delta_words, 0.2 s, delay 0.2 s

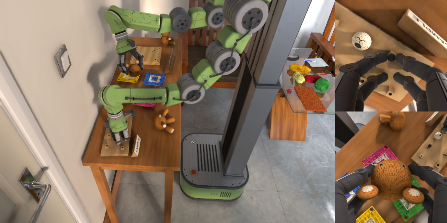R -153 661 970, 31 89 -34, -75 0 -67, 48, tips 19 -31 146, 18 33 146, -18 32 145, -18 -30 146. L -200 829 673, 0 100 0, 52 0 -85, 10, tips 18 13 147, 18 -13 147, -18 -12 147, -18 12 147. Base. Camera 1643, 1 70 72, 100 -2 0

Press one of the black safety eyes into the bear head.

R right 0 close 15t498546473i502438459m502440460r502559459 L right 0 close 10t500495497i500508496m500507497r500492496 B500500500
